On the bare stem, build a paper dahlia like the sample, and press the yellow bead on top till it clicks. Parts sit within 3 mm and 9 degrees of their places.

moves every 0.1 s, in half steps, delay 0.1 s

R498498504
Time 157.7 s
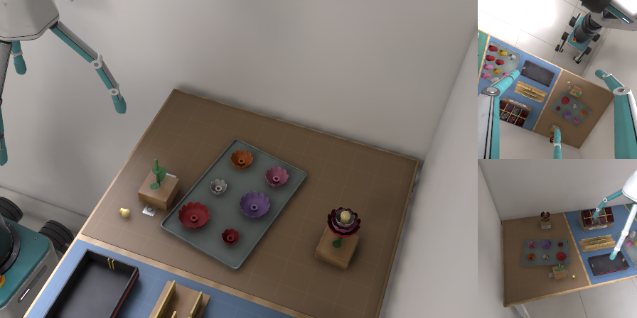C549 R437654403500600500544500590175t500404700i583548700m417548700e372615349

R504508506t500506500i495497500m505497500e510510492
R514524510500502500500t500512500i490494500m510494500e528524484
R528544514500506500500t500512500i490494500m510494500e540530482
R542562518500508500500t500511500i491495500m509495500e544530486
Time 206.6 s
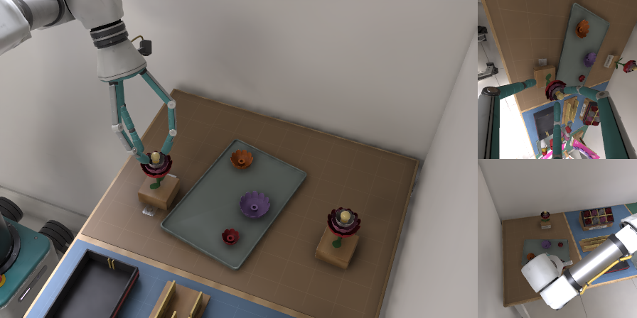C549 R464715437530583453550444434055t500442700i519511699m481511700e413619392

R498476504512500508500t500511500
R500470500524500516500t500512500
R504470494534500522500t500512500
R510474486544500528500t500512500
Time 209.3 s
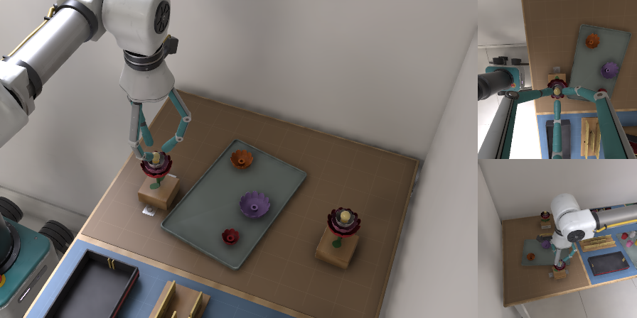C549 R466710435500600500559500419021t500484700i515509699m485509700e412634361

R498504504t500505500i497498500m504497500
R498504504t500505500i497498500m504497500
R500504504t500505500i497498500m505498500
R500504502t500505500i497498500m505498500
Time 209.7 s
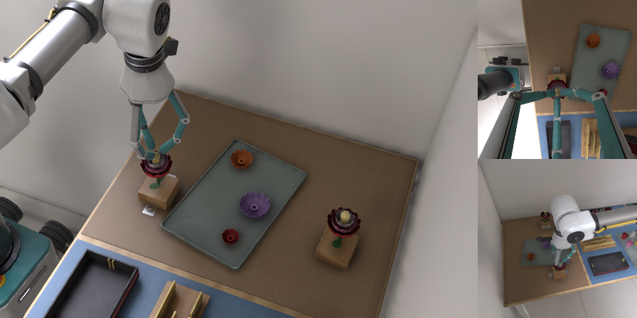C549 R466711435500600500559500419010t500490700i511507699m490505700e413635361

R498504502t500505500i497498500m505498500
R498504502t500505500i497498500m504497500
R498506502i497498501m504497500
R500506504i497498501
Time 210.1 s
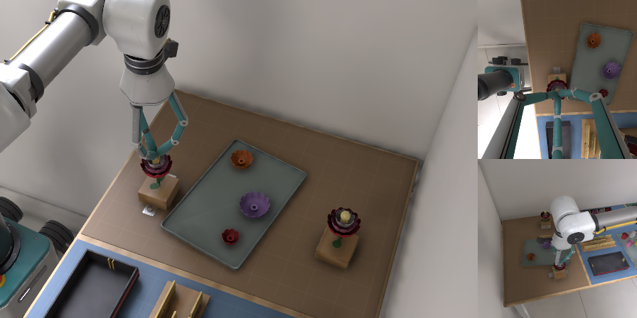C549 R466712435500600500559500419001t500495700i508505699m494504700e413635361

R500510504t500502499i496497500m501499499
R500512504t500509497i490494496m511493495
R500516502
R500518502t500509497
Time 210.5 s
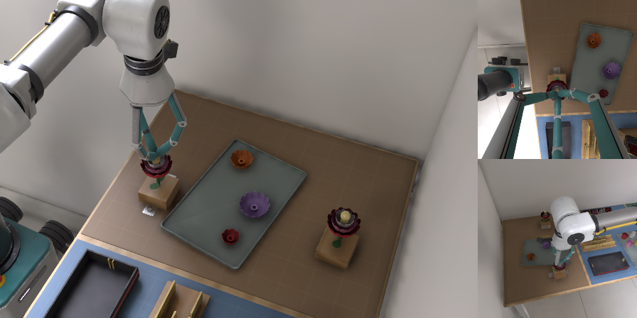C549 R466712435500600500559500419000t500495700i506504700m494504700e413635360

R500522502
R500524502
hold
hold
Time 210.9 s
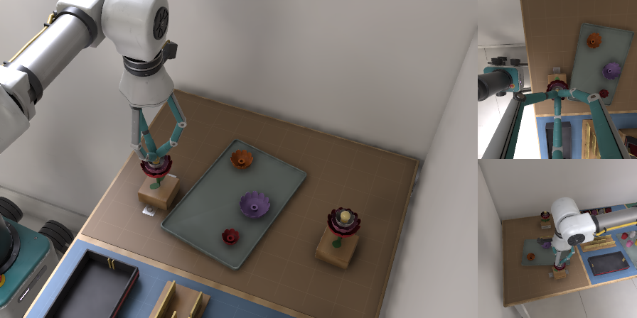C549 R466713435501600500559500419001t500495700i507504700m494505700e413636360

R500510502
R500496502t500500499i498498498m504497498
R500480504t500485500i511506500m490505500
R500462504t500475500i520511500m480511500
R498436504t500477500i519511500m479512500e486474510
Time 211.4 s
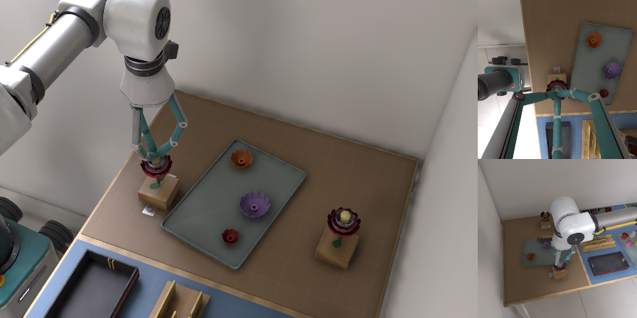C549 R466712435500600500559500419004t500492699i508504699m494504699e413636361

R498420502i511507500
R498412504m496502500
R498412504
R498420502
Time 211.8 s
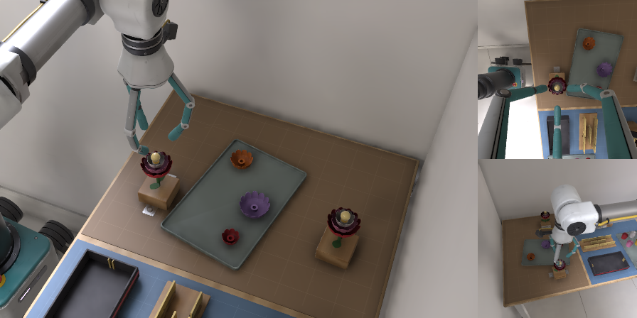C549 R466701435500600500559500419049t500469699i527516699m473516699e411631362

R498432502
R500452502
R500468502
hold
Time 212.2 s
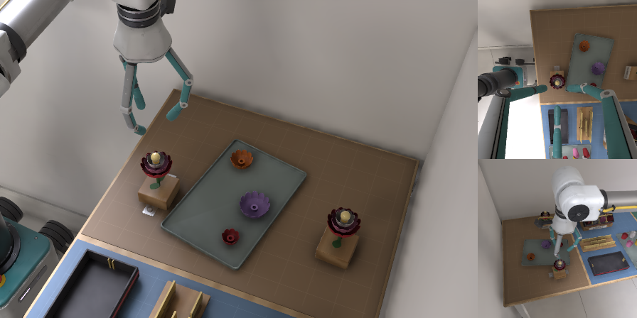C549 R466689435500600500559500419050t500469699i527516700m473516700e409628364

R498492502
hold
hold
R500498504
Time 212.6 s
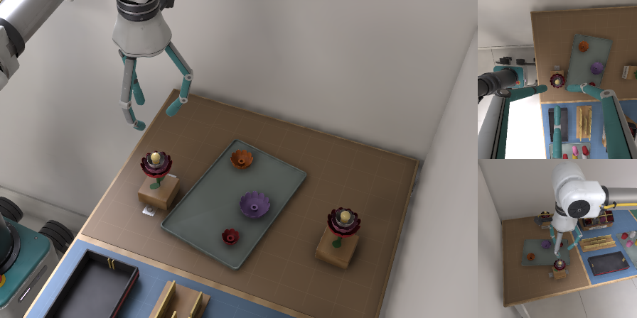C549 R466687435500600500559500419050t500469699i527516700m473516700e408627365

hold
hold
hold
hold
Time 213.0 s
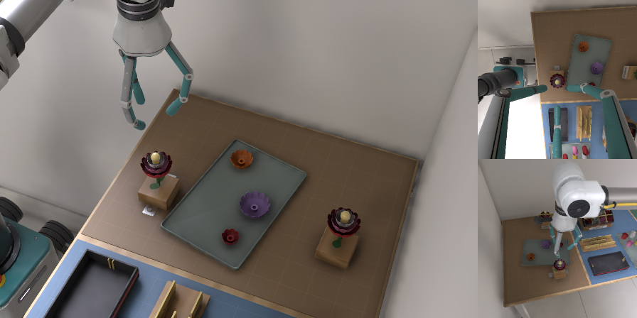C549 R466687435500600500559500419050t500469699i527516700m473516700e409627365

hold
hold
hold
hold
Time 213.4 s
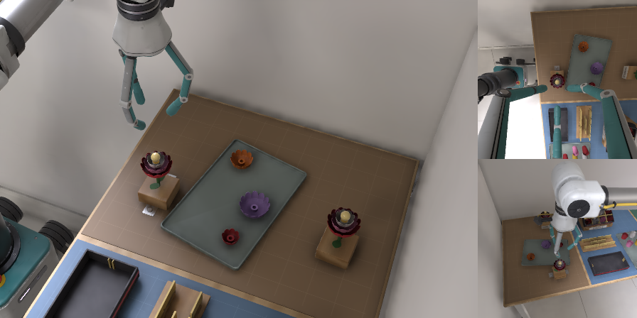C549 R466687435500600500559500419050t500469699i527516700m473516700e409627365

done
